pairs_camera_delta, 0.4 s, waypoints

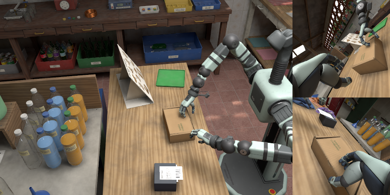R 258 99 1647, 15 86 49, -88 34 -33, 48, tips 15 8 105, 18 70 105, 3 69 104, -10 63 101. L 266 214 1413, -36 39 85, 64 76 -7, 35, tips 13 -15 104, 18 -63 105, 4 -63 105, -11 -63 103. Base. Camera 2069, -5 -75 -65

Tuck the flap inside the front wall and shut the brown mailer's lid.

R: position x=+1 y=+3 z=+3 rotation rx=+3.3 ry=+3.8 rz=-4.7 grip=-1 thumb thumb_x=+0 thumb_y=+0 thumb_z=+0 index index_x=+0 index_y=+0 index_z=+0 middle middle_x=+0 middle_y=-2 middle_z=+1 ring ring_x=-1 ring_y=+1 ring_z=+1 | L: position x=+0 y=+0 z=+0 rotation rx=+0.0 ry=+0.0 rz=+0.1 grip=-1 thumb thumb_x=+0 thumb_y=+0 thumb_z=+0 index index_x=+0 index_y=+0 index_z=+0 middle middle_x=+0 middle_y=+0 middle_z=+0 ring ring_x=+0 ring_y=+0 ring_z=+0 | base forward=+0 left=+0 turn_left=+0.0
